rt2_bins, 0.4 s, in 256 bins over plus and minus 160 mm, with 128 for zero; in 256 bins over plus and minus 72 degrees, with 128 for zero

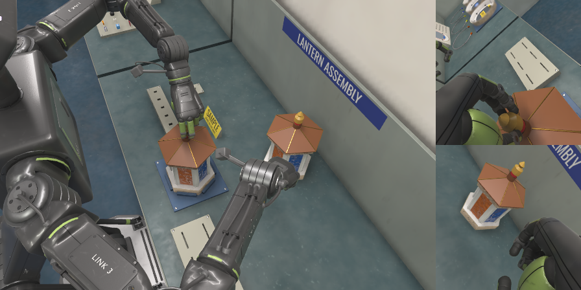R 502 -259 1010, 0 0 -100, 87 50 0, 17, tips 17 24 106, 17 69 108, 6 43 74, -10 40 66, -21 39 59. L 372 4 1010, 0 0 -100, 6 100 0, 18, tips 15 -31 124, 24 -64 125, 6 -64 125, -10 -43 56, -22 -41 51. Base. Camera 218 -588 1731, 24 56 -80, 92 -40 0

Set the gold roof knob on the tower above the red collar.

0 128 128 128 128 128 128 210 128 128 128 128 128 128 128 128 128 128 128 128 128 128 128 129 128 128 128 128 81 246 128 128 128 128 128 128 128 128 128 128 128 128 128 128 128 128 128 128
